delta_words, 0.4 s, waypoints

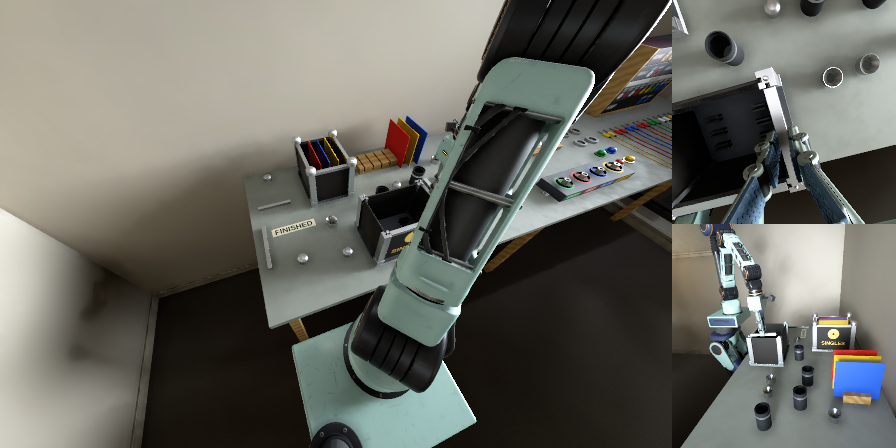R 323 493 524, -2 100 6, 94 0 35, 13. Base. Head -20 52. Camera 697, 0 79 62, 100 0 0

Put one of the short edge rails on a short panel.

R left 5 down 9 near 1 tipaway 0 close 13 B500500500 E500500
